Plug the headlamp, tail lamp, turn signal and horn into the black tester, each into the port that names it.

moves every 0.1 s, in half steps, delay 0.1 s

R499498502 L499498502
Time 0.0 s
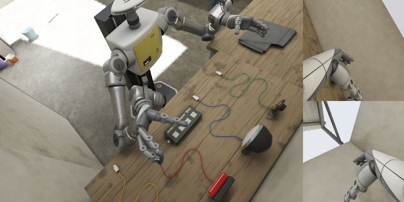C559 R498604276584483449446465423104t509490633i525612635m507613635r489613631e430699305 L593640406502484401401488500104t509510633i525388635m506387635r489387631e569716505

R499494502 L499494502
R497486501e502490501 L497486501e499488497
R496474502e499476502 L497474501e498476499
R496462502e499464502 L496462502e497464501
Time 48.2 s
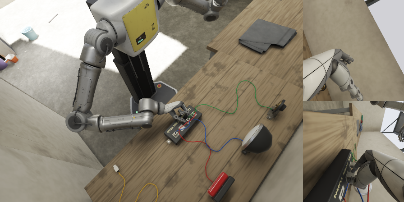C559 R514705330562560449569490572008t516533634i517565636m507549568r489547560e383668321 L593597406502484401401488500104t509510633i525388635m506387635r489387631e569674505

R493492508t500501499i500501499
R485486514i499501500
R470480515500500507500t499497500i499505500m500500501
R459476506500502516500t499493500i499508500m500500502r500498505e484470488
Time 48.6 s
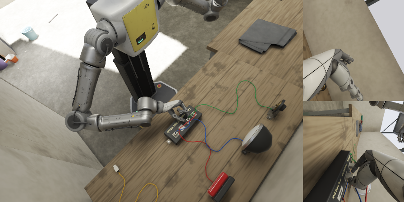C559 R512704332561560449569491572009t516533633i517567635m507549568r489547560e382668322 L593597406502484401401488500104t509510633i525388635m506387635r489387631e569674505

R444474488501504529500t499491501i500510500m500499507r500499505e484440469
R428476464505506538500t499490501i500510500m500499505r500499506e480408455
R414480446513506540500t499491500i500509500m500499507r500499505
R405484433521508536500t499494500m500500506r500498505
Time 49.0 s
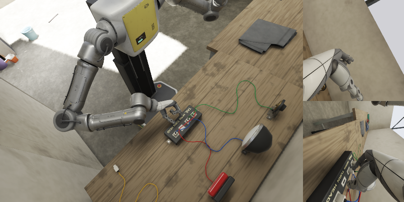C559 R499699327546572449572504570025t514522634i517579636m507548574r489545567e377656317 L593597406502484401401488500104t509510633i525388635m506387635r489387631e569674505

R401486424525510532500m500500505
R401488420527510528500r500499502
R401492417527510528500
R402496415527510528500
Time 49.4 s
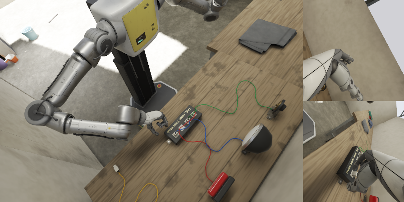C559 R478697312525589461574508566031t513518634i516584635m507547580r489543571e367630314 L593597406502484401401488500104t509510633i525388635m506387635r489387631e569674505

R403498413528510526500
R403500413528510524500e484486511
R403502413530510520500e491500507
R403504413533510520500
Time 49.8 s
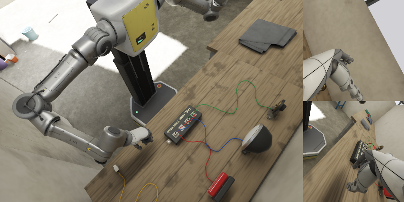C559 R457697295506598480577508564031t513518634i516584635m507547580r489543571e362621317 L593597406502484401401488500104t509510633i525388635m506387635r489387631e569674505

R404506412534508521500
R405508410534506521500
R407512411534506521500
R407518414536506522500
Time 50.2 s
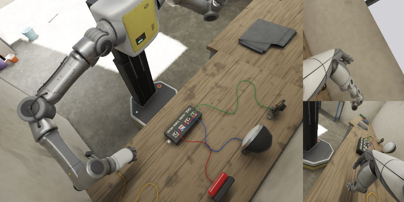C559 R437699278493600505579502561031t513518634i516584635m507547580r489543571e364624315 L593597406502484401401488500104t509510633i525388635m506387635r489387631e570674505

R418522423534504521500
R431526435529502522500
R451526454519502519500
R471524475
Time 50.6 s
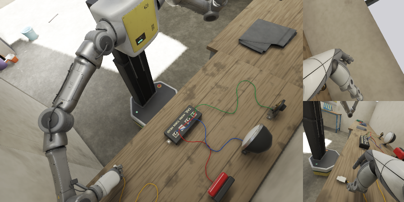C559 R421704263481594528581499559031t513518634i516584635m507547580r489543571e380636307 L592597406502484401401488500104t509510633i525388635m506387635r489387631e570674505

R486516492
R493508500
hold
hold
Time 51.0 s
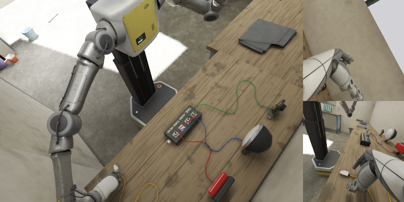C559 R418707261478593530581500558031t513518634i516584635m507547580r489543571e387639305 L592597406502484401401488500104t509510633i525388635m506387635r489387631e569674505

hold
hold
hold
hold
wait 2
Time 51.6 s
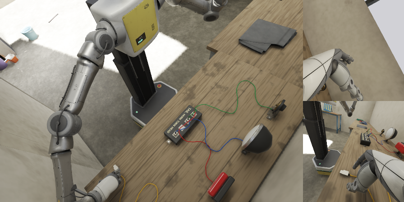C559 R418707261478593530581500559031t513518634i516584635m507547580r489543571e388639305 L593597406502484401401488500104t509510633i525388635m506387635r489387631e569674505

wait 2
R502502515t501503500i500497500
R502508527t501505500i500495500
R502520536i500495500
R502528539503500499500t501504500i500495500
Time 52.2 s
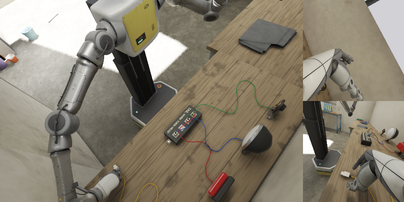C559 R418708264478593530581501559026t514521634i517580635m507547580r489543571e385639306 L593597406502484401401488500104t509510633i525388635m506387635r489387631e569674505

R504532533t501503500i500495500
R502532520t501503500i500495500
R501524510t501503500i500495500
R500514504t501503500i500495500
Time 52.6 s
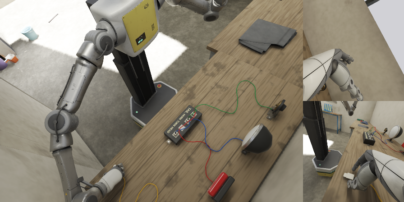C559 R419715269478592531581500559020t514525634i517574636m507547580r489543571e382642308 L593597406502484401401488500104t509510633i525388635m506387635r489387631e569674505

Rt501504500i500495500
Ri500495500
Rt501504500i500495500
Ri500494500
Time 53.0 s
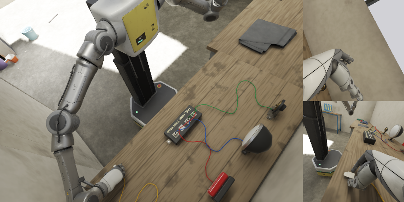C559 R419717269478593531581500559012t515529634i517568636m507547580r489543571e382643309 L593597406502484401401488500104t509510633i525388635m506387635r489387631e569674505

Rt500504500i500494500
Ri501494500
Rt500507498i501491497
R501496503t502523493i504477490m500500497r500501497
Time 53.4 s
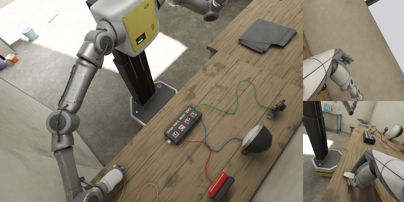C559 R419717269478593531581500559008t515531634i517564637m507547580r489543571e382643309 L593597406502484401401488500104t509510633i525388635m506387635r489387631e569674505

R502484504496500502500t504537484i507465480r500500497
R504470505492500505500t505541481i508463478m500500497r500500497
R512450512485500510500t505542480i508463478m500500497r500500497
R524438522473498514500t505541480m500500497r500500497
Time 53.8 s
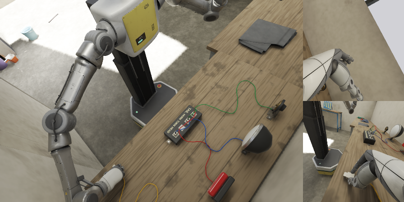C559 R419713269476593527581504559006t516532634i517561635m507548576r489544568e380640309 L593597406502484401401488500104t509510633i525388635m506387635r489387631e569674505

R538430530461496514500t505541481m500500497r500500497e447410515
R549432539454492507500t505540481i508462478m500500497r500501497
R564434548454490495500t505540481m500500497r500501497
R576436555459486487500t505540481m500500497r500501497
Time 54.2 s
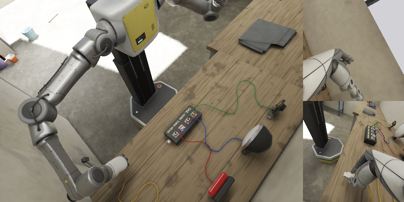C559 R427700274467595499577527558006t516533634i517562635m507548573r489544564e369622311 L593597406502484401401488500104t509510633i525388635m506387635r489387631e569674505

R583440559465484477500t505540481m500500497
R587448562468482471500t505540481m500500497r500501498
R589456565469482470500t505540481m500501497r500502499
R592462565470482468500t505540481
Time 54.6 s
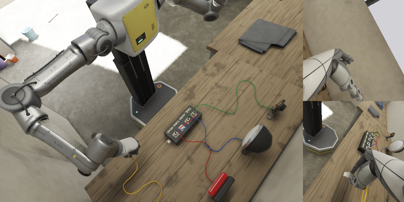C559 R446689285484594471575531559006t516533634i517562635m507548569r489546561e366604315 L593597406502484401401488500104t509510633i525388635m506387635r489387631e569674505

R593468563473482467500t505540481
R593476563475482464500t505540481
R592482560477484461500t505540481
R590488559482484456500t505540481
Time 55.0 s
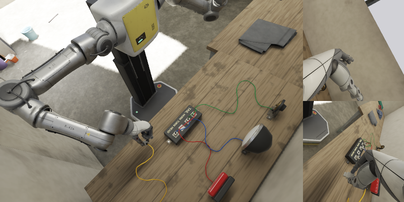C559 R466683297509588453574526562006t516533634i517562635m507549567r489547560e366600315 L593597406502484401401488500104t509510633i525388635m506387635r489387631e569674505

R590494559486486454500t505540481
R589504558487486452500t505540481e502604492 Le500502500
R587512557485488451500t505540481e505624496
R584520555486492450500t505540481e511650509
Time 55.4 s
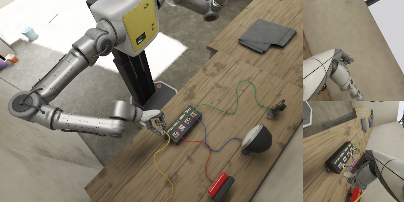C559 R485683308540574447573509568006t516533634i517562635m507549567r489547560e367614313 L593597406502484401401488500104t509510633i525388635m506387635r489387631e569674505

R580534553486494454500t505540481
R573548549485496458500t505540481
R556558539487498471500t505540481
R539562528492498486500t505540481
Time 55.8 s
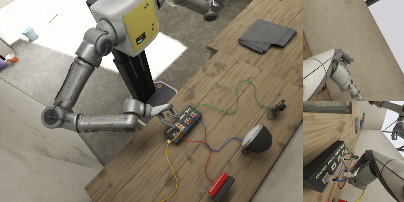C559 R502690318562553442571494570006t516533634i517562635m507549567r489547560e369647318 L593597406502484401401488500104t509510633i525388635m506387635r489387631e569674505

R521550515t505540481
R508532507t505540481e512518503
R501516503t505540481e507504497
Rt505540481e505500496
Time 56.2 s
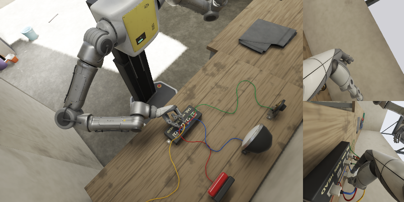C559 R506699321564549441570493571006t516533634i517562635m507549567r489547560e373661323 L593597406502484401401488500104t509510633i525388635m506387635r489387631e569674505

Rt505540481
Rt505540481
Rt505540481
Rt505540481
Rt505540481
Rt505540481
Rt505540481
Rt505540481
Rt505540481
R498500499t505540481
Rt505540481
R499498502t505540481
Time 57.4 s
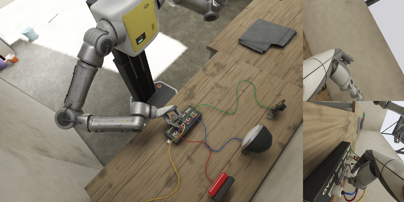C559 R506699321564550441570493571006t516533634i517562635m507549567r489547560e373661322 L593597406502484401401488500104t509510633i525388635m506387635r489387631e569674505

Rt505540481
Rt505540481
R498502503t505540481
R498506503499502497500t505540481
R498510503t505540481
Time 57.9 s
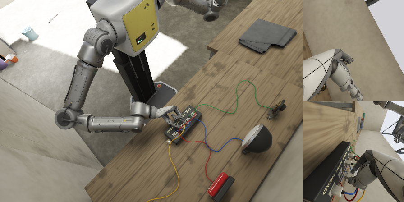C559 R506699321564550442570493571006t516533634i517562635m507549567r489547560e373661322 L593597406502484401401488500104t509510633i525388635m506387635r489387631e569674505

R498512503t505540481
R498512503t505540481
R499512502t505540481
R496508502t505540481
